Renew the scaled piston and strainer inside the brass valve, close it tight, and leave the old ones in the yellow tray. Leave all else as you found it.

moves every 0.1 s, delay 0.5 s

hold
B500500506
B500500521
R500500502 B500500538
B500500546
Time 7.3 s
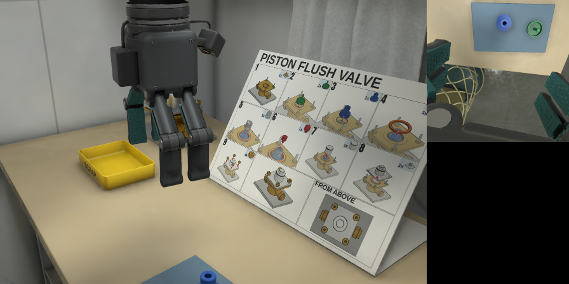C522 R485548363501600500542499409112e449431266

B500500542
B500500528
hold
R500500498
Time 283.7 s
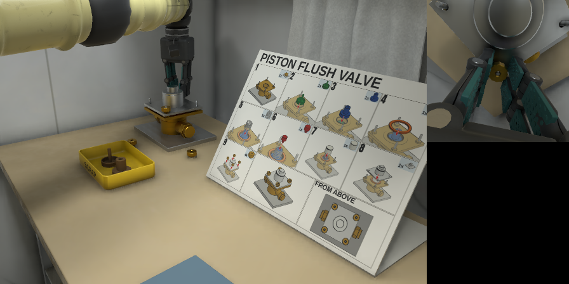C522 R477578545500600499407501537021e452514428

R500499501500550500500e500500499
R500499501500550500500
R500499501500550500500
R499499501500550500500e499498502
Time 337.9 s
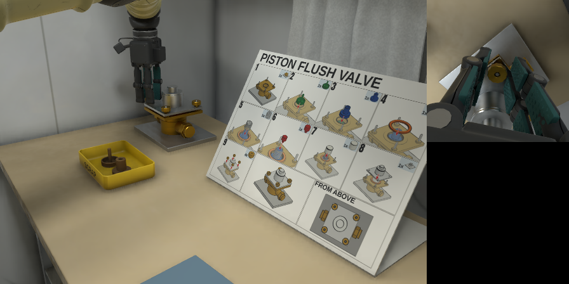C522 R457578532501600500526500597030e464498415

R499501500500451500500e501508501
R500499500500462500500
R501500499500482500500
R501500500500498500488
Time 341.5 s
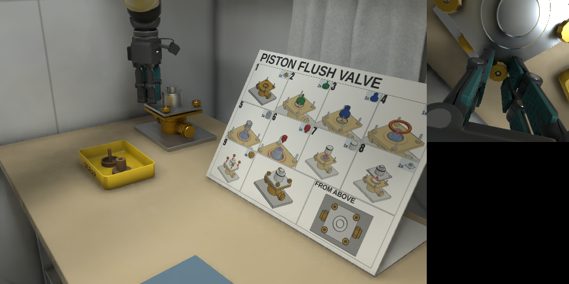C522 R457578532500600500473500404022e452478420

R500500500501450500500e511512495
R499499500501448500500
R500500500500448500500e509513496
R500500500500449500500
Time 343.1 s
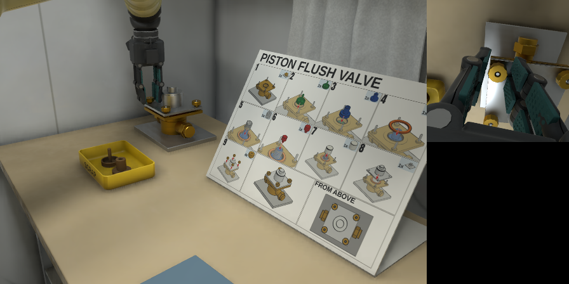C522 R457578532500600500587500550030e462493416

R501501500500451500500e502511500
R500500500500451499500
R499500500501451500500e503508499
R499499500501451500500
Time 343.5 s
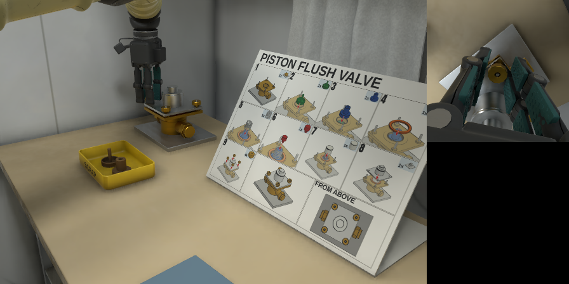C522 R457578532500600500525500597030e463497415

R500501500500451500500e501507499
R500500500500464500500
R500500500500485500488
R501499500500499500500
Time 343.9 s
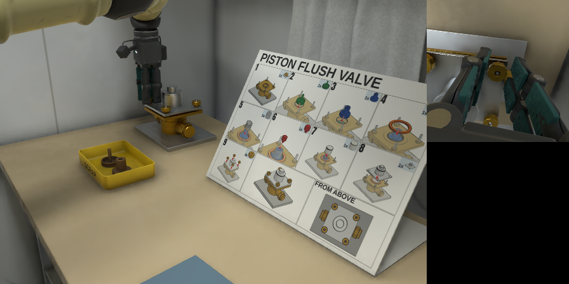C522 R457578532500600500451501587030e465502414

R500500500500505500500
R499500500500518500500
R500500500500536500500
R500500500500546500500
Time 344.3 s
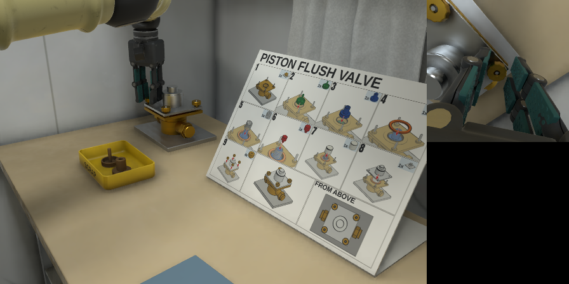C522 R457578532500600500406500535030e466504414

R499500500500549500500
R499500500499550500500e497493502
R499500501499550500500
R499500501499551500500e496494503
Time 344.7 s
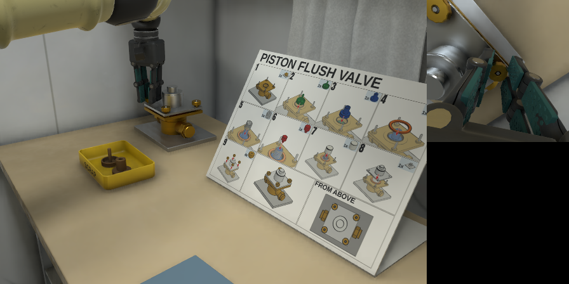C522 R458578532500600500411500546021e466503414

R499500500500552500500
R500500500500552500500e498492500
R500500500499551500500
R499500501499551500500e495492502
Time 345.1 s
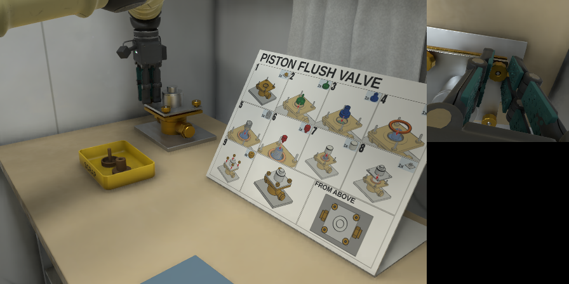C522 R458578532500600500465500594021e465499414

R499500501499552500500
R499500501500552500500e496492502
R500500500500551500500
R500500500500551500500e495490503
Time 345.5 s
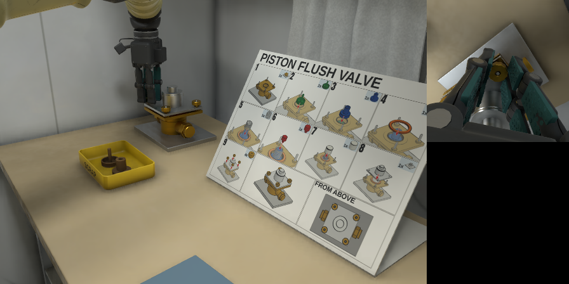C522 R458578532500600500542500591021e463495415

R499500501499552500500
R499500501499552500500e492490504
R499500501500551500500
R500500500500551500500e493489503
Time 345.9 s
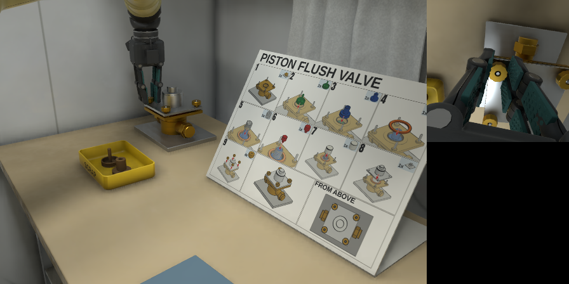C522 R458578532500600500597500524021e461490416

R500500500500552500500
R500500500499552500500e491489504
R499501501499552500500
R499501501499553500500e489489505
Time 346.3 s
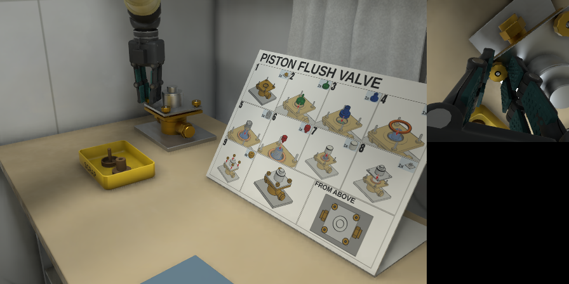C522 R457578532500600500590500456021e459487417

R499501500499543499500
R500500500500522500500
R500500500500506500500
hold
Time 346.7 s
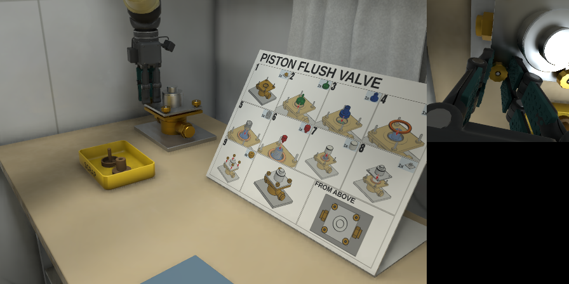C522 R457578532500600500532500405021e455482419

hold
R499500501500497500510
R499500501500491500509
R499500500500473500500e507508497
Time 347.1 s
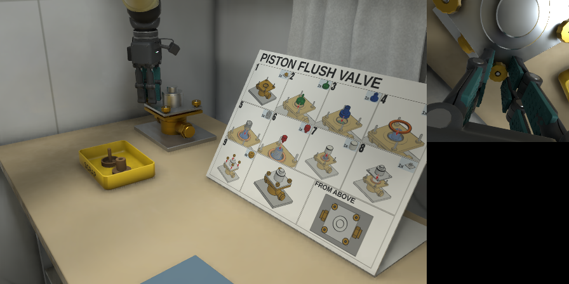C522 R457578532500600500473500404021e451477420

R500500500500455500500
R501500500500448500500e511514495
R500499500500447500500
R499500500500447500500e510514495
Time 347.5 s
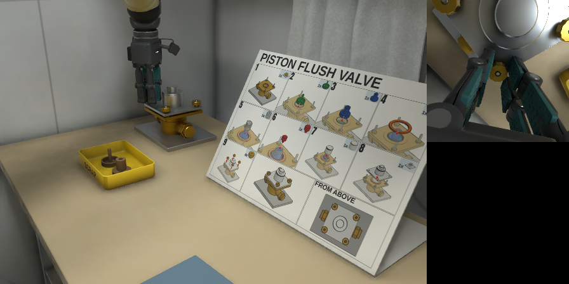C522 R457578532500600500474500403025e451477421

R500500500501448500500
R500501499501449500500
R499500500500449500500e506511498
R499499500500449500500
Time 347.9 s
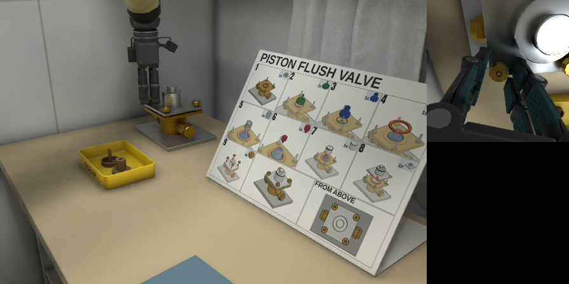C522 R457578533500600500532500405030e455482419

R500500500500449500500e506511497
R501500500500449500500
R500500500500449500500e505511497
R499500500501449500500
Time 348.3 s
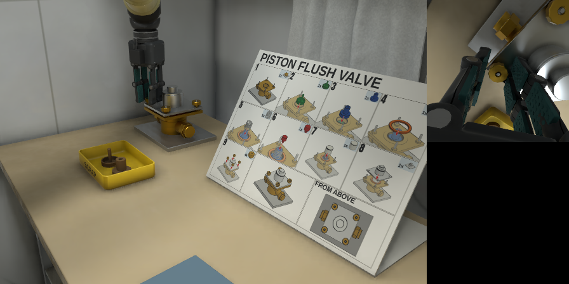C522 R457578532500600500590500457030e459486417

R500501500501449500500e505510498
R500499500500450500500
R500500500500450500500e503509499
R500500501501449500500e504510498
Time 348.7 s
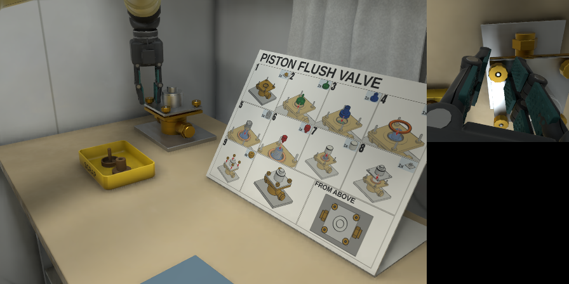C522 R457578532500600500594500534030e461491416

R500500499500449500500
R500500499500449500500e503509498
R499500500501449500500
R500501500501449500500e503508499
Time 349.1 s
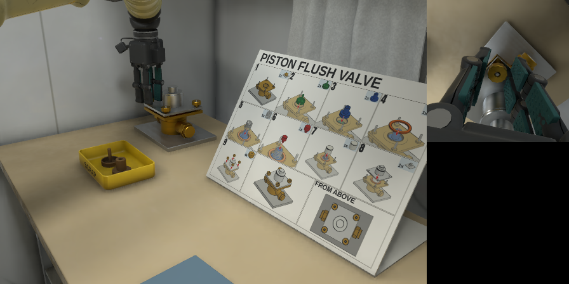C522 R457578532500600500543500590030e463495415

R500499500500449500500
R499500500500449500500e501507500
R499500501501449500500
R500500500500452500500e502509498
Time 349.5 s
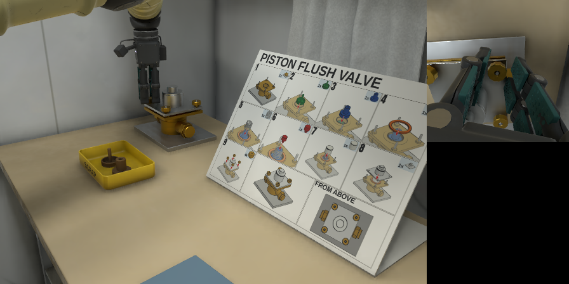C522 R457578532500600500466500594030e464499414

R501499500500471499500
R500500500500491500482
R500500500500502500500e501504499
R500500500500509500500
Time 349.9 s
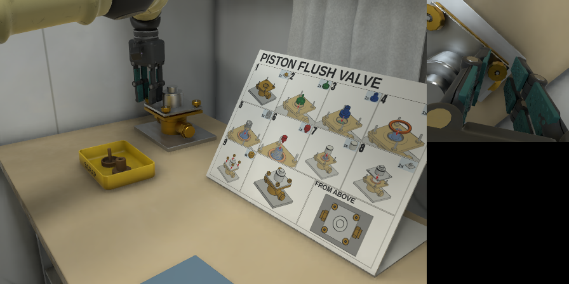C522 R457578532500600500410500543030e465502414

R500501500500525500500e498492501
R499500500500541500500
R499499500500548500500e498490501
R499499500500549500500
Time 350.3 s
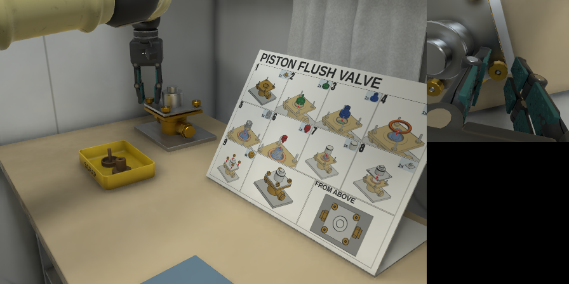C522 R457578532500600500400500498030e466504414

R499499500500549500500e498492501
R499499500499549500500e498495500
R499499500499550500500
R499499500499551500500e497494501
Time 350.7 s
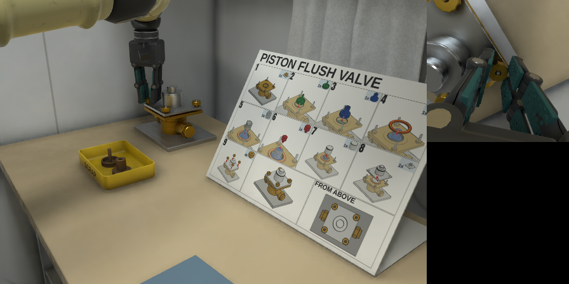C522 R458578532500600500406500535021e465502414

R499499501500551500500
R499499501500551500500e496491503
R499499501499552500500
R499499501499552500500e495491502
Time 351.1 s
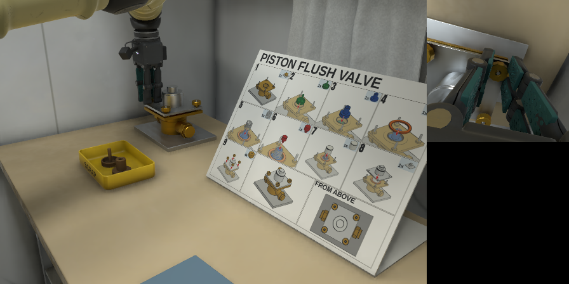C522 R458578532500600500455500589021e465499414

R499499501500551500500
R499499501500551500500e496492502
R499499501500552500500
R499500502500552500500e494490502
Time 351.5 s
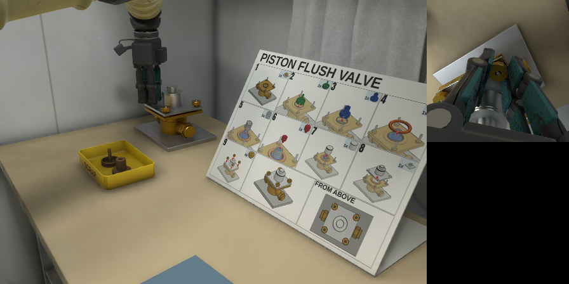C522 R458578532500600500532500595021e463496415

R499500502500551500500
R499500502500551500500e493490504
R500500502500552500500
R500500501500552500500e492489505
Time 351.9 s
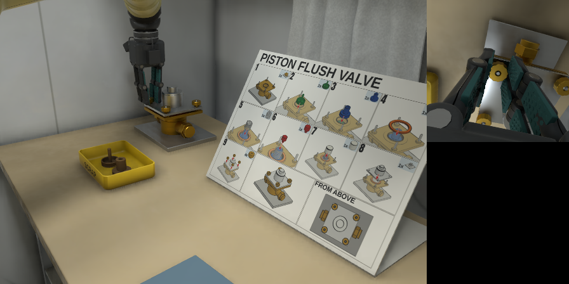C522 R458578532501600500590500544021e461492416

R500500501500552500500
R500500501500552500500e491488504
R500500501500551500500
R500500501499552500500e490490504
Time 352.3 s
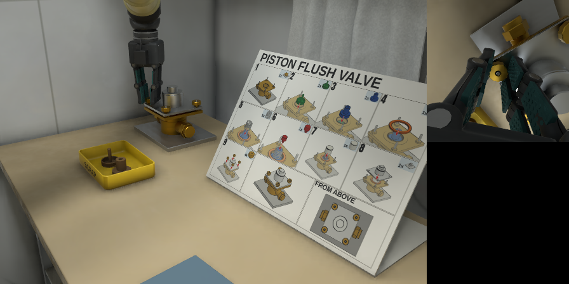C522 R457578532501600500594499467021e459487417

R500500501499553500500
R500500501499539500500
R500500501500517500500
R500500500500504500500
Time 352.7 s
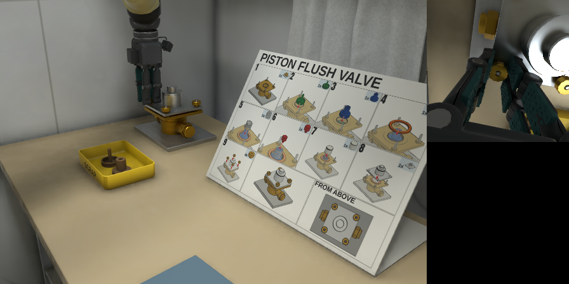C522 R457578532500600500541500409021e455482419

hold
hold
R500500501500504500500
R500500500500510500500e499500502
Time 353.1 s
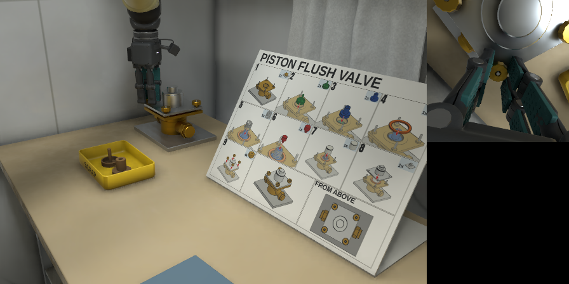C522 R457578532500600500471500404021e450477421

R500500500500514500500
R500500500500515500500
R500500500499515500500
R500500500499515500500e496498502
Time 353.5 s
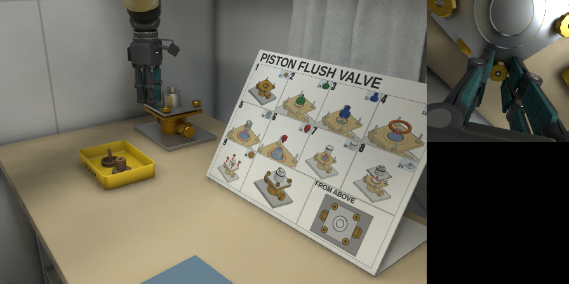C522 R457578532500600500468500405021e450476421

R500500500500515500500
R500500500500515500500
R500500500500515500500
R500500500500515500500e497498502
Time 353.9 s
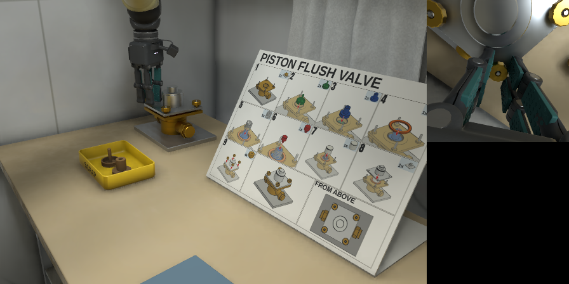C522 R457578532500600500450500413021e449475422

R500500500499515500500
R500500500499514500500
R500500500500515500500
R500500500500515500500e497498501
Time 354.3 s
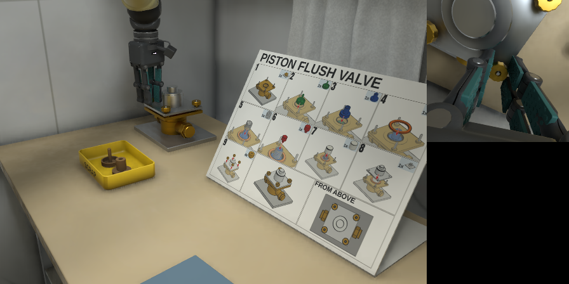C522 R457578532500600500431500427021e447474423

R500500500500515500500
R500500500500515500500
R500500500500515500500
R500500500500515500500
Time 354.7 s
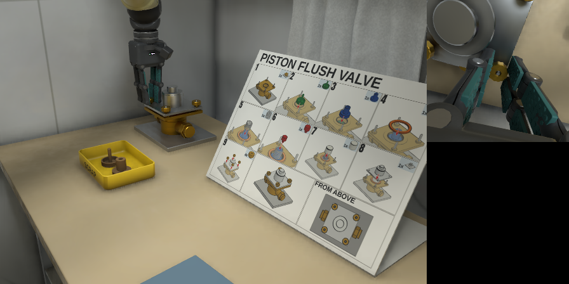C522 R457578532500600500417500445021e445472424

R499500500500511500500e498499502
hold
hold
hold
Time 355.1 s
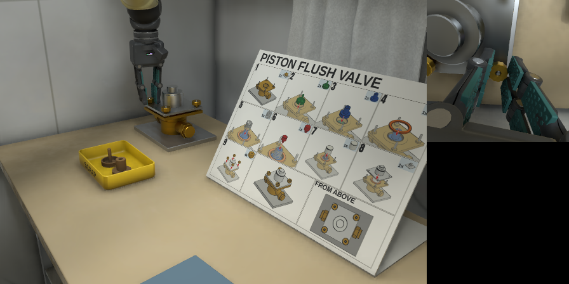C522 R457578532500600500406500466021e443471424

hold
R499500500500497500510
R499499500500491500509
R499499500500474500500
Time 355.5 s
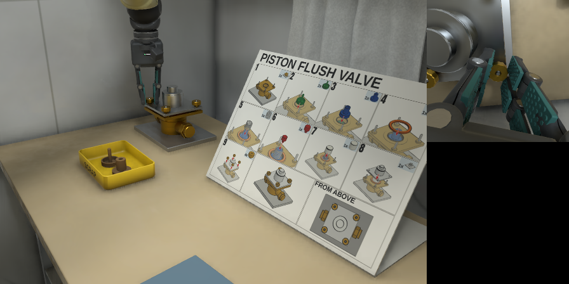C522 R457578532500600500402500481021e442470425

R500500500500458500500e513510495
R500500500500451500500
R501500500500449500500e516513492
R500499500500449500500
R500500500500450500500e513513494
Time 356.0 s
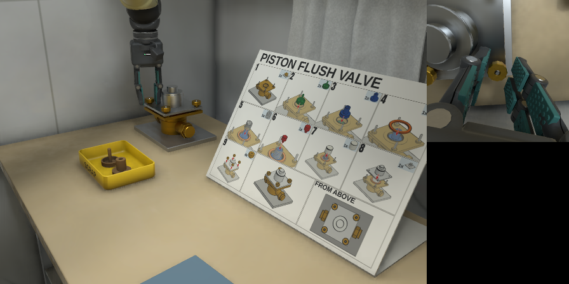C522 R457578533500600500403500475030e442470425

R499500500500449500500
R500500500500449500500
R500500500500450500500e512513493
R500500500501450500500
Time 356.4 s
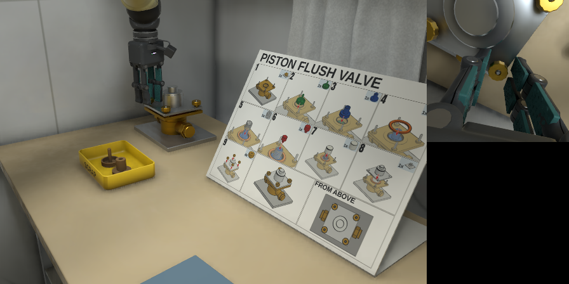C522 R457578533500600500443500418030e448475422

R500501500500449501500
R500499500500449500500e508512497
R499500500500450500500
R500500499500453500500e507511497
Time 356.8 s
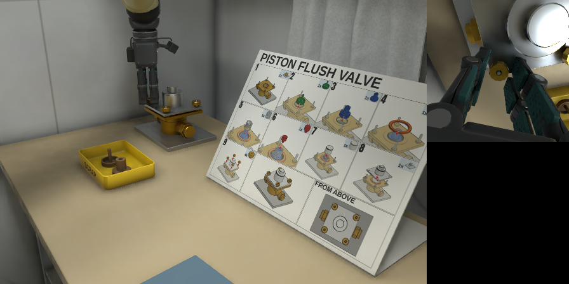C522 R457578532501600500518499402030e453480420

R500500500500471500500
R500500500500491500482
R500500500500502500500
R501500500500505500500
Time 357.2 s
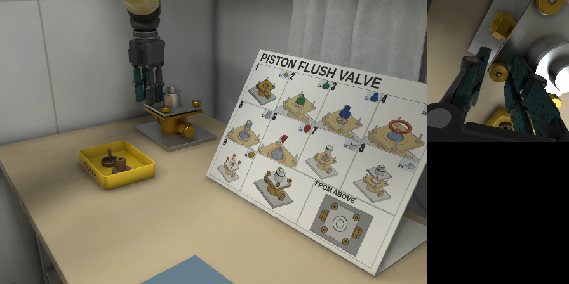C522 R457578533501600500582499443030e458485418

R500500500500504500500
hold
hold
hold
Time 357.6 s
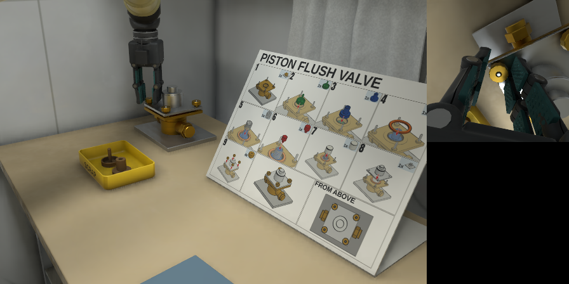C522 R457578532500600500599500484028e459488417

hold
R499500500500506500500
R499500500500513500500
R499500500500515500500
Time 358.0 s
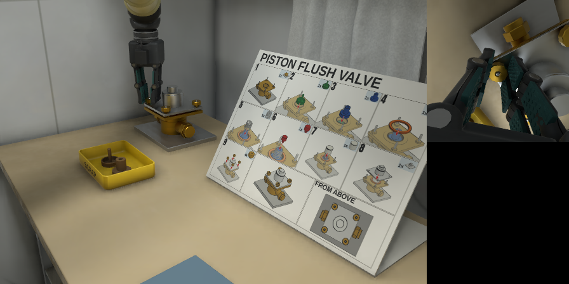C522 R457578532500600500598499479021e459488417

R499500500500515500500e499498500
R499500500500515500500
R499500500500515500500
R499500500500515500500
R499500500500515500500
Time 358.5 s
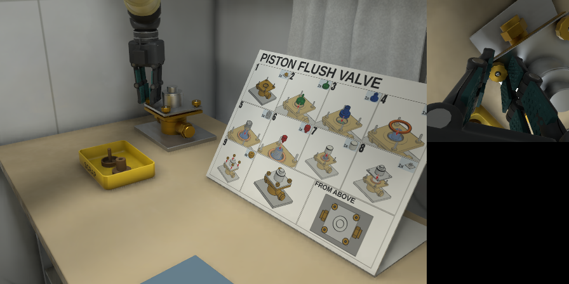C522 R457578532500600500594500467021e459487417

R499500500500515500500e499499501
R499500500500515500500
R499500500500515500500
R499500500500515500500
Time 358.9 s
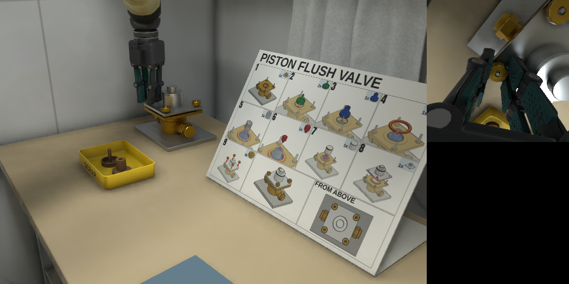C522 R457578532500600500584500446021e458486418

R499500500500515500500
R499500500500515500500e499499501
R499500500500515500500
R499500500500515500500
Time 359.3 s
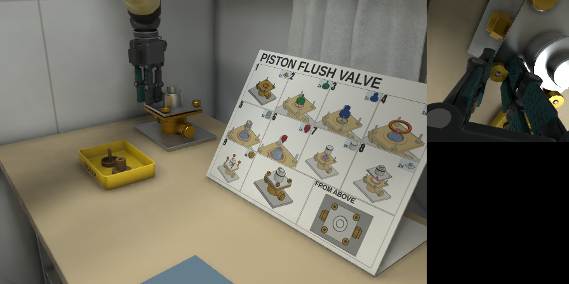C522 R457578532500600500570500428021e457484418

R499500500500515500500
R499500500500514500500
R499500500500508500500
hold
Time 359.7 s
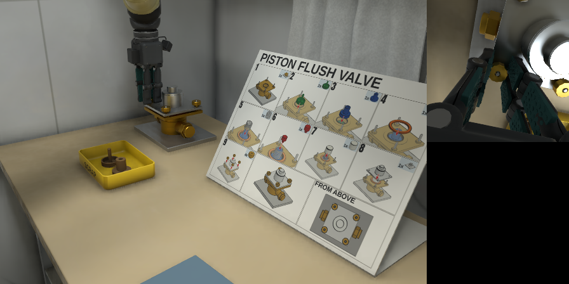C522 R457578532500600500551500414021e456483418

hold
R499500501500507500500
R499500501500514500500e498499502
R499500501500515500500
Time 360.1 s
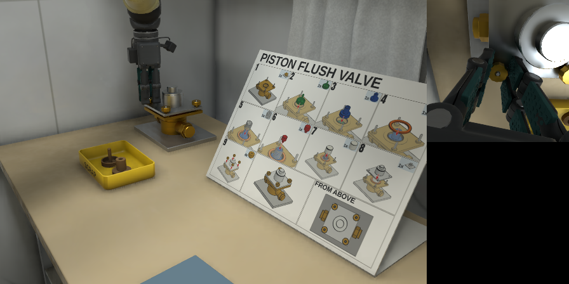C522 R457578532500600500532500405021e455481419

R499500500500515500500
R499500500499515500500
R499500501499515500500
R499500501500516500500e498499502
